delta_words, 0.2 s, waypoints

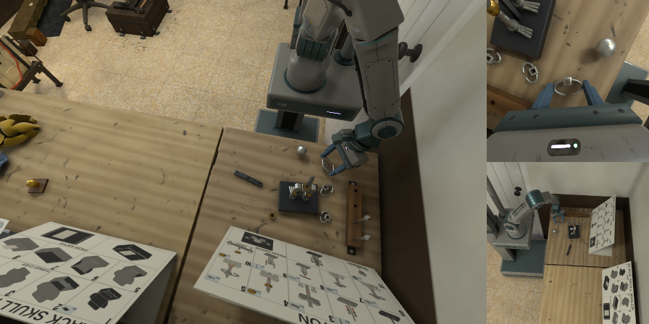R 268 678 304, -33 94 -9, -27 -1 96, 58. Base. Camera 1526, -2 91 42, 100 2 0

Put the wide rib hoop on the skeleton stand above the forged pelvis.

R left 11 up 35 near 9 ccw 6 close 10 B500500500
